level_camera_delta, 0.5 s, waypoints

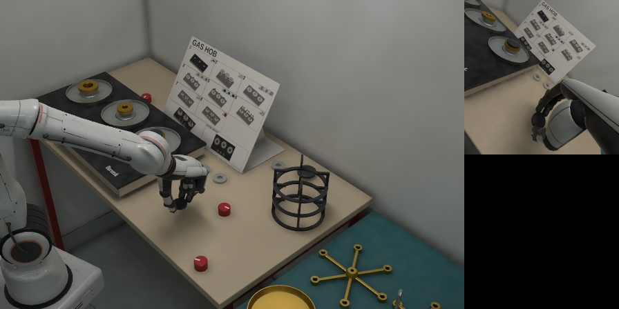R -145 1124 1252, -1 100 -1, 54 2 84, 36, tips 21 39 176, 33 95 178, 9 96 177, -14 60 80, -31 60 72. Base. Camera 1187, 0 61 79, 100 0 0

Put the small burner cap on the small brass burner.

R444453616500494501485t500506499i499497499m499498499r500501499l501500500 B500500500
